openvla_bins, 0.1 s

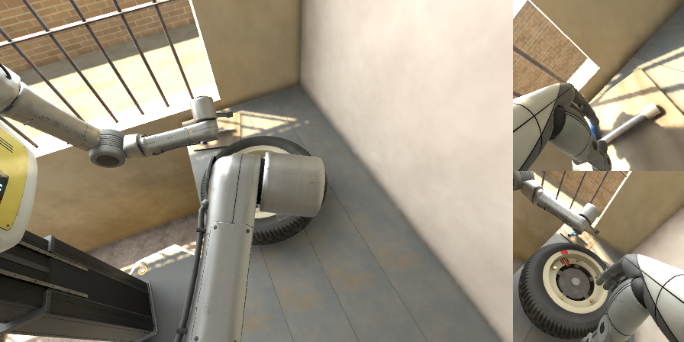R 38 53 546, 12 58 80, -15 -79 60, 85, tips 10 1 134, 24 101 136, 6 102 135, -12 102 132. L -188 -177 1053, -3 56 83, 22 81 -54, 14, tips 16 -29 123, 18 -72 123, 7 -47 80, -11 -43 71. Base. Camera 768, -12 -59 -80

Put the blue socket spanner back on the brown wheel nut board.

128 128 128 128 128 128 209 128 128 128 128 128 128 128 128 128 128 128 128 128 123 112 128 128 128 34 128 128 128 128 128 128 128 128 128 128 128 128 128 128 128
